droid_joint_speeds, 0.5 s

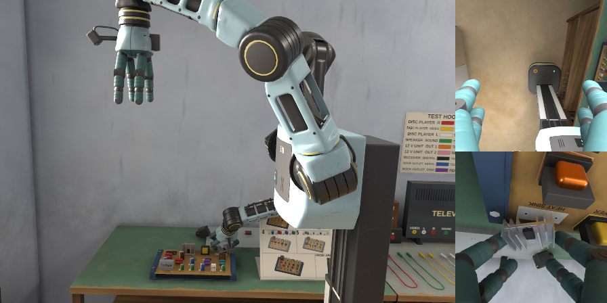R joints -42 27 10 114 -17 -72 4, 245 -516 66, 13 -67 -73, 98 21 -2, 48, tips 18 -31 131, 19 33 132, -19 26 131, -19 -25 131. L joints 155 14 -139 56 -28 110 -65, 460 181 680, 0 0 -100, 0 -100 0, 112, tips 19 66 131, 19 -66 131, -19 -66 131, -19 66 131. Torso joints 807. Base. Camera 308 956 702, -5 -98 -17, -100 4 3

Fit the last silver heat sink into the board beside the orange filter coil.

[0.02, 0.00, -0.01, -0.02, 0.00, 0.00, 0.00, 0.59, 0.000, -0.003, 0.001, 0.000, 0.006, 0.001, 0.000, 0.000, 0.000, 0.000, -0.002, -0.001, 0.00, 0.00, 0.00, 0.00, 0.00, 0.00, 0.00, 0.00, 0.000, 0.000, 0.000, 0.000, 0.000, 0.000, 0.000, 0.000, 0.000, 0.000, 0.000, 0.000, 0.000, 0.000, 0.000, 0.000]
